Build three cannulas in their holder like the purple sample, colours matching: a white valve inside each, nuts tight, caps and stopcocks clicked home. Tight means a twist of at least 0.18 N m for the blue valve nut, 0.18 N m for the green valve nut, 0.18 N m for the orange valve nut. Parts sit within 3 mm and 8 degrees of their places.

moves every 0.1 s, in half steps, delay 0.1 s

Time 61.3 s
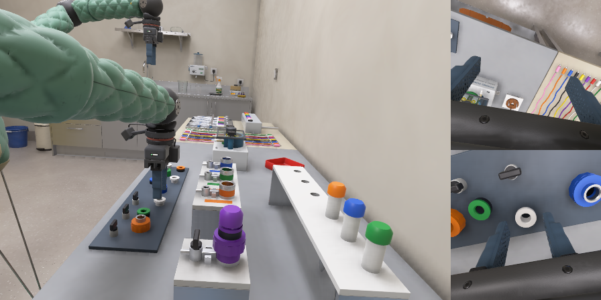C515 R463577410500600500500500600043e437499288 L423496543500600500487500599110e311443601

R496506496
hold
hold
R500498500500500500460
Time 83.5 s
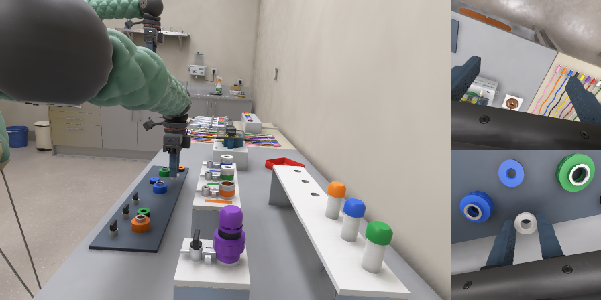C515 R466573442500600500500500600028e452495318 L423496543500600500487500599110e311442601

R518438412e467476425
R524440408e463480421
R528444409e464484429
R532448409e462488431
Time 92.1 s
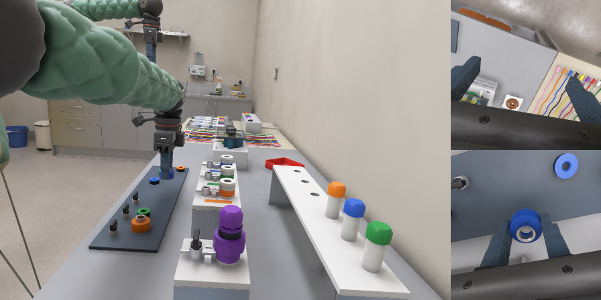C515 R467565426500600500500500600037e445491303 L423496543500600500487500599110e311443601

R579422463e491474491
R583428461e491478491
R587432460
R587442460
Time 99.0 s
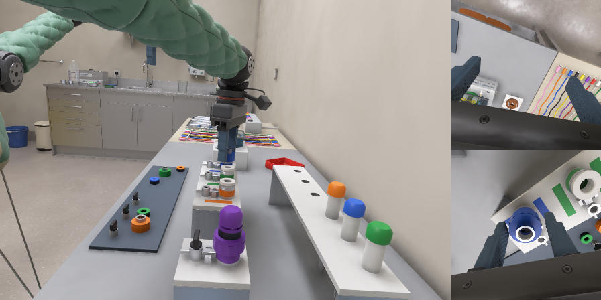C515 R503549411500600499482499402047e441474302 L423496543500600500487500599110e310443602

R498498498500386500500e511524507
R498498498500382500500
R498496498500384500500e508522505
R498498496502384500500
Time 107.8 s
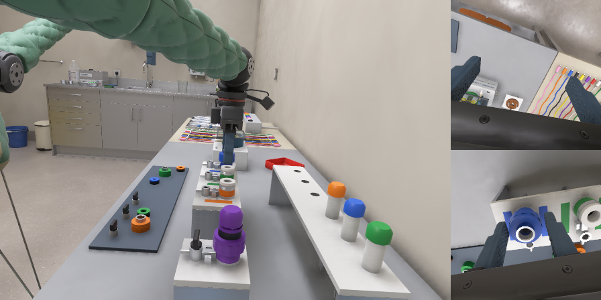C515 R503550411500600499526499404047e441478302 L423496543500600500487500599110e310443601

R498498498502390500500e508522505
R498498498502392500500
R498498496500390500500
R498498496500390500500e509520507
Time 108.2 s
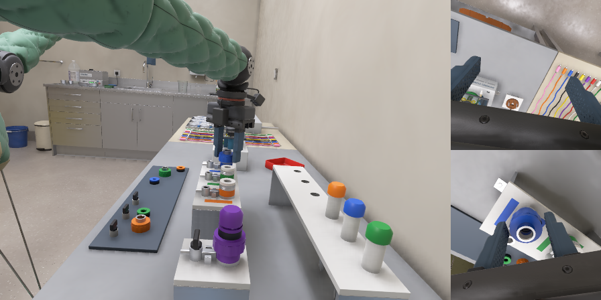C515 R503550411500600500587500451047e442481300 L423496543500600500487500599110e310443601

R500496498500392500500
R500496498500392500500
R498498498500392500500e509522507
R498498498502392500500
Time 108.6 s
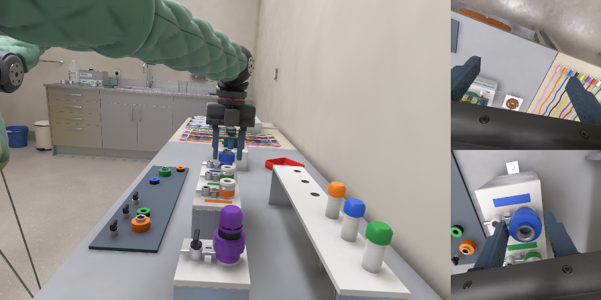C515 R503550411500600499596500527047e442484300 L423496543500600500487500599110e310443602

R498496498502392500500e507514507
R498498498500390500500
R498498498500388500500
R498498498500392500500
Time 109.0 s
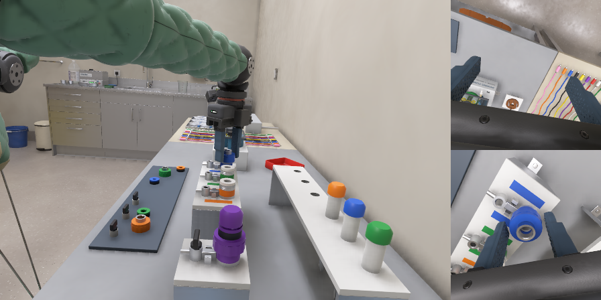C515 R503550411500600500549500587047e442487299 L423496543500600500487500599110e310443601

R498498498500394500500e507514507
R498498498500390500500
R498496498500390500500
R498498498500392500500e507512509
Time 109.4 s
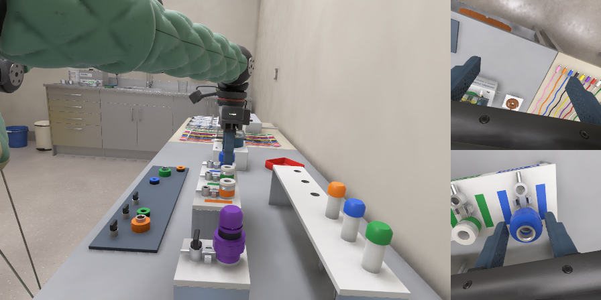C515 R503550411500600500473500596047e443490299 L423496543500600500487500599110e310443602

R498498498500392500500
R498496498500416500500
R498498496500460500500
hold
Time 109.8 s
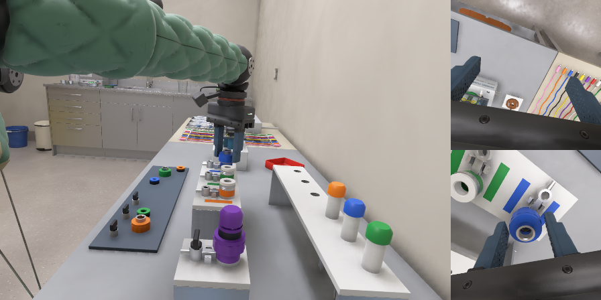C515 R503550411500600500420500560047e443491299 L423496543500600500487500599110e310443601

R498496498
hold
hold
R498498498500500500460
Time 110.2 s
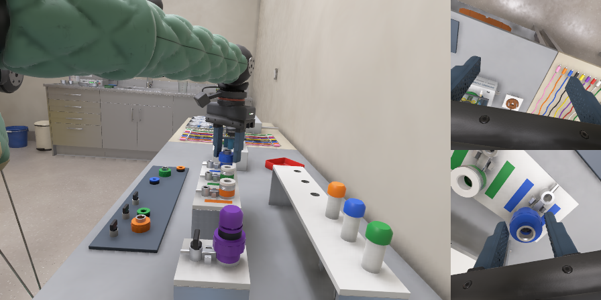C515 R503550411500600500420500560047e443491299 L423496543500600500487500599110e310443601

R498498498500500500460
R498498498500500500460
R498498498500500500490
R498498498500510500490
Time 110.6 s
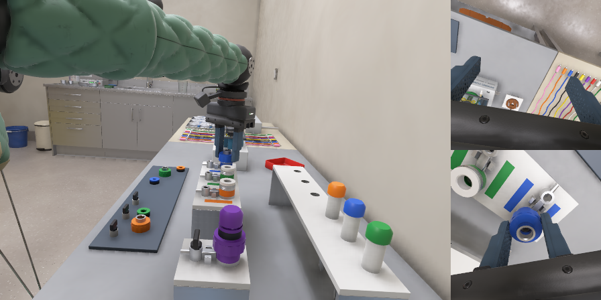C515 R503550411500600500420500560038e443491299 L423496543500600500487500599110e310443601

R498498498500548500490
R498498498500586500500e505498510
R498498498500604500500
R498498498500608500500e503492508
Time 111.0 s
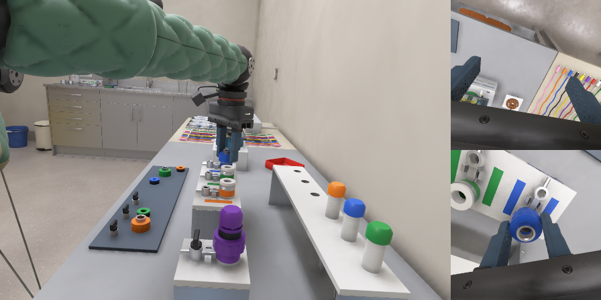C515 R503550411500600500451500587038e443490299 L423496543500600500487500599110e310443602

R498498498500608500500
R498498498500610500500
R498498498500608500500e505492512
R498498498500608500500
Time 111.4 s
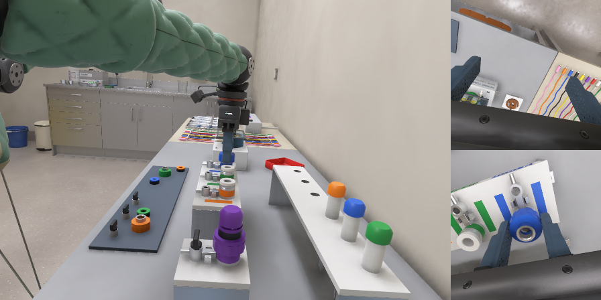C515 R503550411500600500517500599038e443488300 L423496543500600500487500599110e310443601

R498498498500608500500
R498498498500608500500e503490510
R498498498500610500500
R498498498500610498500
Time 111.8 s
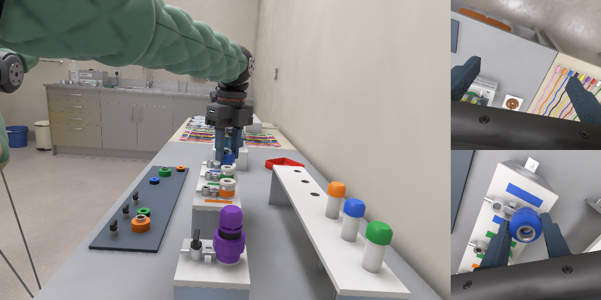C515 R503550411500600500587500550038e442484300 L423496543500600500487500599110e310443601

R498498498500610500500
R498498498500608500500e505490514
R498498496500608500500
R498498498500610500500
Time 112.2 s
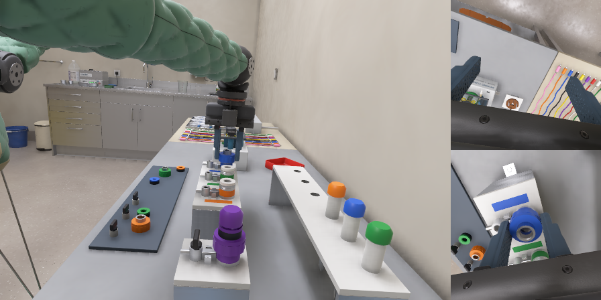C515 R503550411500600499597500475038e442481301 L423496543500600500487500599110e310443601

R498498498500612500500e503488512
R498498498500610500500
R498498498500610500500
R498498498500608500500e503488512
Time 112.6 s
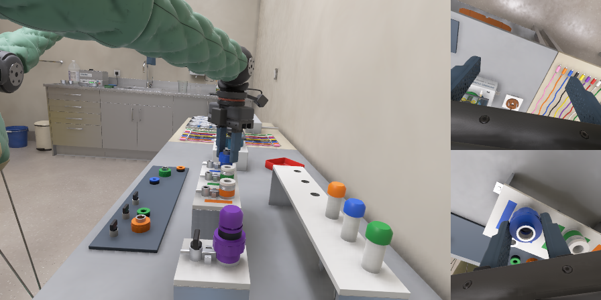C515 R503550411500600500550500414038e441478301 L423496543500600500487500599110e310443601

R498498498500610500500
R498500498500608500500
R498500498500610500500
R498500498500610500500e503484516
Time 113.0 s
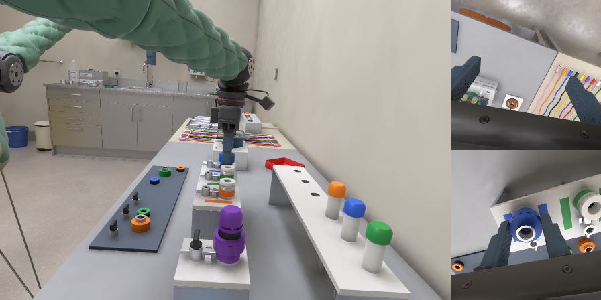C515 R503550411500600500485500401038e441476302 L423496543500600500487500599110e311443601

R498500498500610500500
R498500498500608500500
R498500498500608500500e503486516
R498500498500610500500
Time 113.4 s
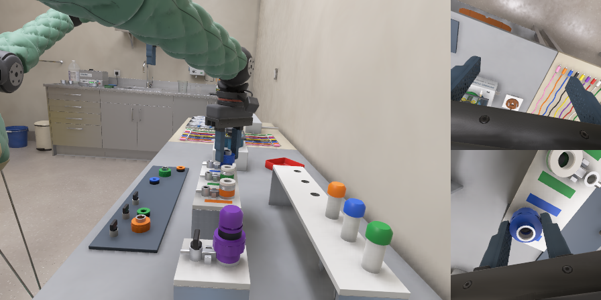C515 R503550411500600500414500449038e440470303 L423496543500600500487500599110e311443601

R498500498500610500500
R498500498500600500500e504484518
R498500498500562500500
hold
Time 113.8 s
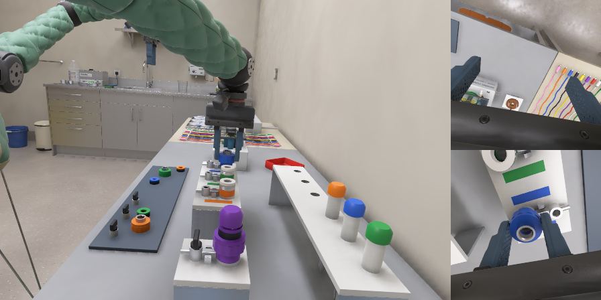C515 R503550411500600500402500520038e439466305 L423496543500600500487500599110e311443601

R498498498500504500500
hold
hold
R498498498500498500510
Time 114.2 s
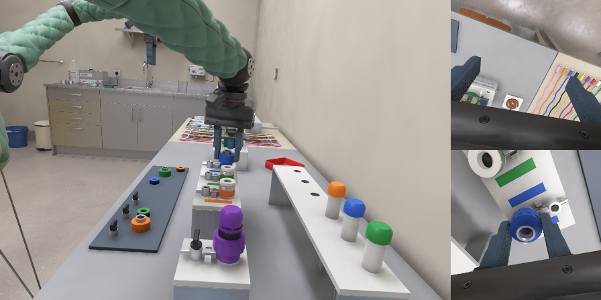C515 R503550411500600500403500524038e439466305 L423496543500600500487500599110e311443601

hold
hold
hold
R498498496500490500500
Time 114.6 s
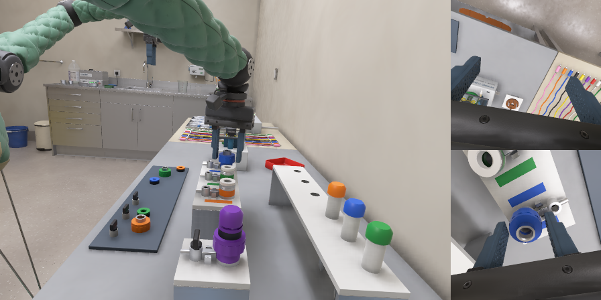C515 R503551411499600500403500523048e439466305 L423496543500600500487500599110e310443602

R498498496500452500500
R500498498502414500500
R500498498502394500500
R498498496500392500500e510526503
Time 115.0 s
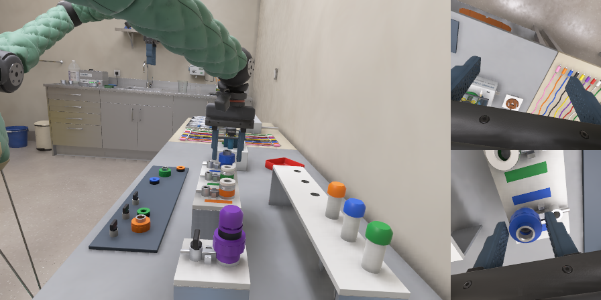C515 R503551411499600500402499482048e440470303 L423496543500600500487500599110e311443601

R498496498500392500500
R498496500500390500500
R498498498502390500500e510526505
R498498496502392500500
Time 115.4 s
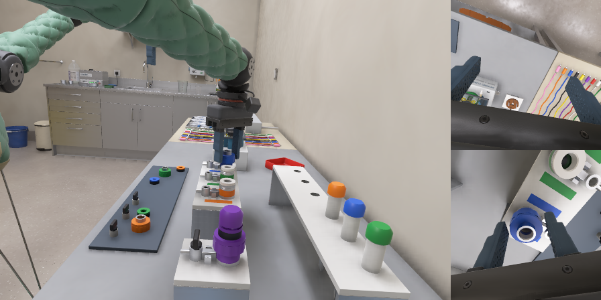C515 R503550411499600499443499418048e441474302 L423496543500600500487500599110e310443602

R498498498502392500500
R498498498500390500500
R500496498500392498500e509520507
R498498498500392500500
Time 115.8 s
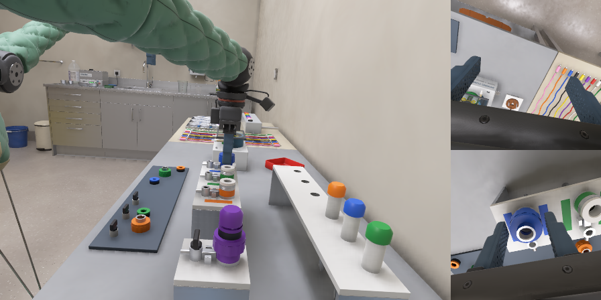C515 R503550411499600500518500402048e441478301 L423496543500600500487500599110e310443601

R498496498502392500500
R498496496502392500500e508520505
R500498496500390500500
R498498498500392500500
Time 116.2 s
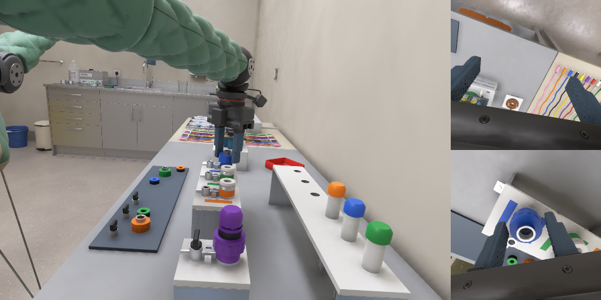C515 R503550411500600500582500443048e442481301 L423496543500600500487500599110e310443601

R498500498500390500500e509522507
R498496498502392500500
R498496498500390500500
R498498496500392500500e506518505
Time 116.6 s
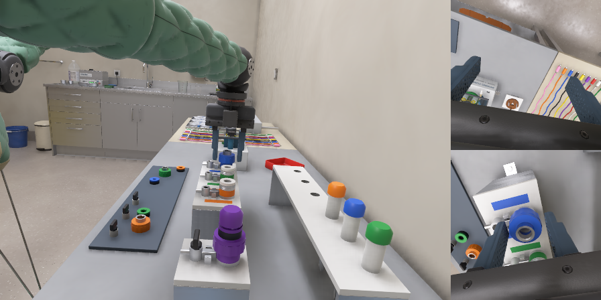C515 R503550411500600500599500517048e442485300 L423496543500600500487500599110e310443602

R498498498500390500500
R498496498502390500500
R498498500500390500500e507514507
R498498498500392500500
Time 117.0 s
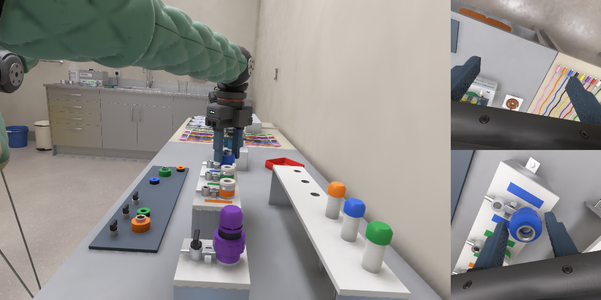C515 R503550411500600500565500576048e442487299 L423496543500600500487500599110e310443601

R498496498500392500500
R498498496500390500500e506520505
R500498498500390500500
R500496498500392500500e509512513
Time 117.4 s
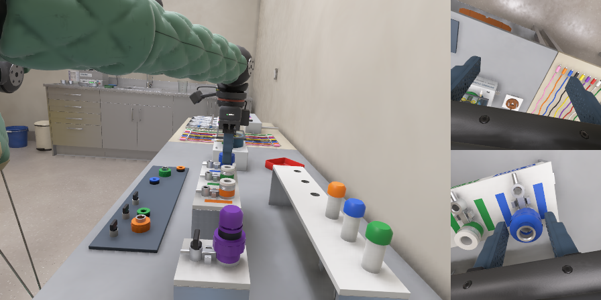C515 R503550410500600500482500598048e443490299 L423496543500600500487500599110e310443601

R498498498500392500500
R498496498500400500500
R498498498500438500500
R498496498500476500500
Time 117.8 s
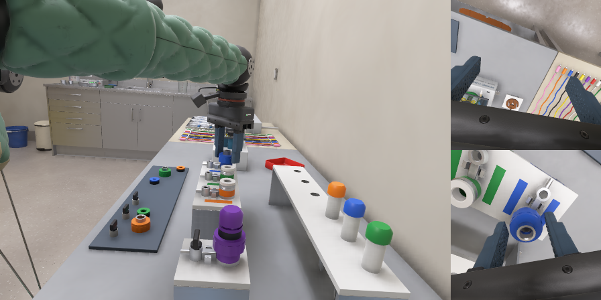C515 R503550411500600500422500562048e443492299 L423496543500600500487500599110e310443602

hold
hold
R498498498500500500460
R498498498500500500460
R498498498500500500460
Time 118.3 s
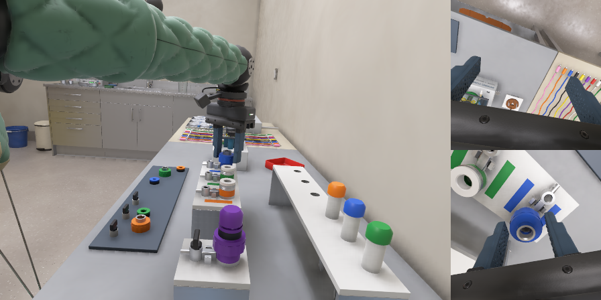C515 R503550411500600500419500559048e443492299 L423496543500600500487500599110e310443602

R498498498502500500460
R498496498502500500490
R498498498500500500490
R498498498500510500490
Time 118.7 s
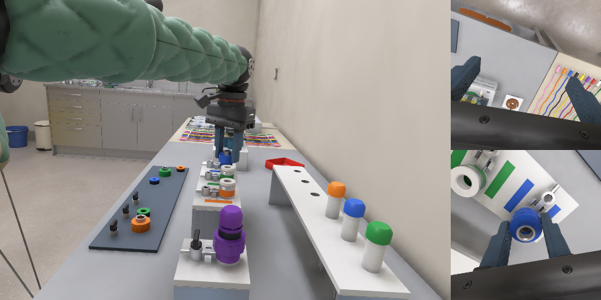C515 R503550411500600500419500559038e443492299 L423496543500600500487500599110e310443602

R498498498500542500500e505492512
R498498498500574500500
R498498498500590500500
R498498498500592500500
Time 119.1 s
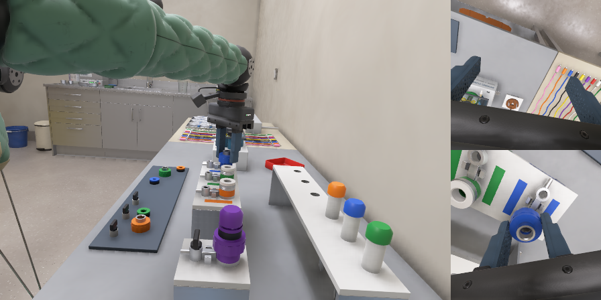C515 R503550411500600500438500579038e443490299 L423496543500600500487500599110e310443602

R498498498500594500500e505494512
R498498498500594500500
R498498498500592500500
R498498498500592498500
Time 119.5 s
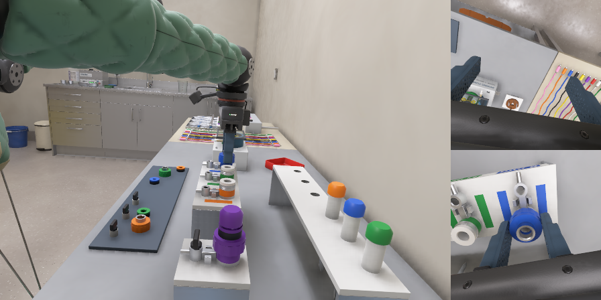C515 R503550411500600500509500600038e443488300 L423496543500600500487500599110e310443602

R498498498500594498500e505494512
R500498498500590500500
R500498498502566500500
R498498498502542500500
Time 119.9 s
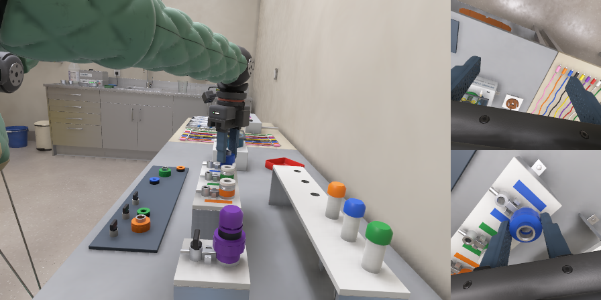C515 R503550411500600499567501574038e442487300 L423496543500600500487500599110e310443601

R498498498500530500500
R498498498500530500500e505498510
R498498498500528500500
R498498498500528500500
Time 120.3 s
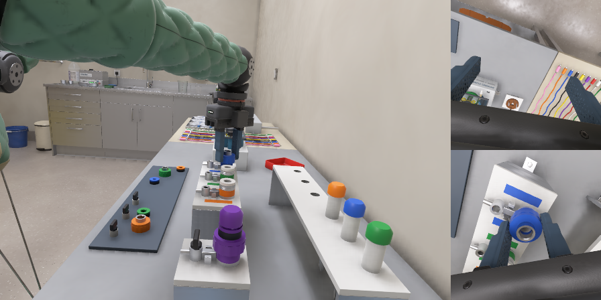C515 R503550411500600500582500557038e442485300 L423496543500600500487500599110e310443602

R498498498500528500500
R498498498500528500500
R498498498500528500500
R498498498500530500500
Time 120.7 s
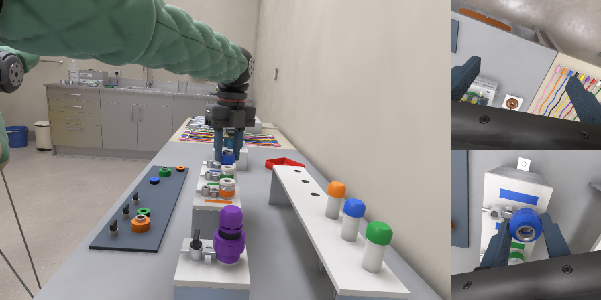C515 R503550410500600500591500542038e442485300 L423496543500600500487500599110e310443601

R498498498502530498500
R498498498500498500500
hold
hold
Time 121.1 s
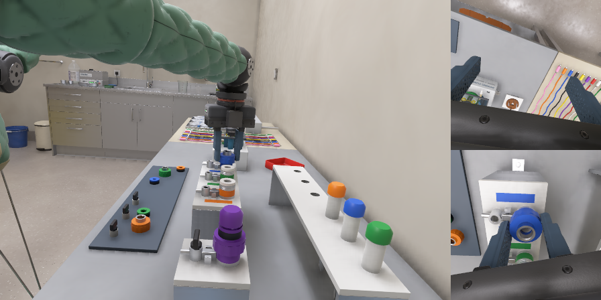C515 R503551410500600500595500530038e442485300 L423496543500600500487500599110e310443602

hold
hold
R498498496500512500500
R498498496500522500500
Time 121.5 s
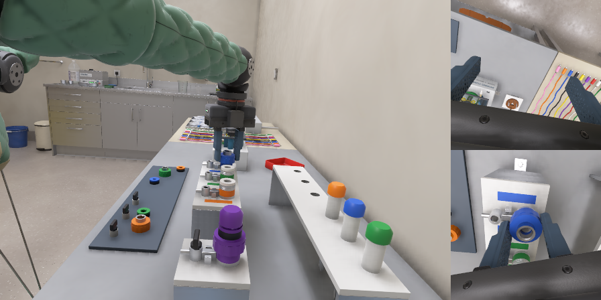C515 R503550410500600499595500531038e442485300 L423496543500600500487500599110e310443601

R498498498500518500500
R498498498500508500500
hold
hold
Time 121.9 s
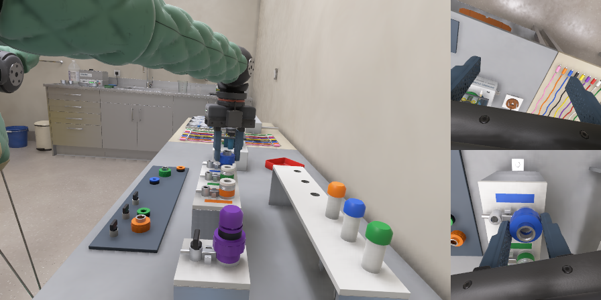C515 R503550410500600499597500524038e442485300 L423496543500600500487500599110e310443601

R498498498500504500515
hold
hold
hold
hold
